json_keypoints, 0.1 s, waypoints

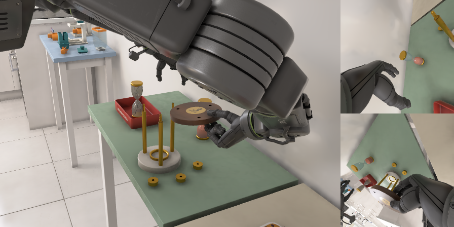R 427 -268 199, 5 99 11, 1 11 -99, 8, tips 12 28 104, 20 49 105, 5 49 105, -8 36 47, -19 35 44. L 605 27 172, 30 22 -93, -54 84 2, 64, tips 13 -1 105, 20 -78 106, 5 -77 105, -9 -34 55, -18 -33 50. Base. Camera -128 -685 533, 65 63 -42, 70 -71 1
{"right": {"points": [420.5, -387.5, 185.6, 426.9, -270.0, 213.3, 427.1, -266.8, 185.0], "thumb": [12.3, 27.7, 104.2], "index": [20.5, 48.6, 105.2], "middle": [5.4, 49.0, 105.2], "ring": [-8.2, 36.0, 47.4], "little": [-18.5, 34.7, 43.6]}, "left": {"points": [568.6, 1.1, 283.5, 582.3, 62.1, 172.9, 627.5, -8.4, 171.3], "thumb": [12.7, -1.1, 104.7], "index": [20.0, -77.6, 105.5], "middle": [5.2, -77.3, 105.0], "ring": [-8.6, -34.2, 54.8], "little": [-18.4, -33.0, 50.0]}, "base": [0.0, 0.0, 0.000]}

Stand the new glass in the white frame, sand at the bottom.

{"right": {"points": [420.6, -387.6, 186.1, 426.9, -269.5, 208.7, 427.1, -267.4, 188.8], "thumb": [13.2, 42.5, 99.3], "index": [19.3, 42.7, 103.1], "middle": [4.5, 42.0, 102.4], "ring": [-8.3, 35.2, 47.9], "little": [-18.3, 34.7, 43.5]}, "left": {"points": [583.4, -76.0, 275.9, 603.6, -19.1, 163.9, 640.1, -95.3, 163.6], "thumb": [12.8, -0.4, 104.6], "index": [19.9, -77.8, 105.5], "middle": [5.2, -77.5, 105.0], "ring": [-8.6, -33.4, 55.4], "little": [-17.4, -32.8, 48.5]}, "base": [0.6, 0.0, 0.000]}
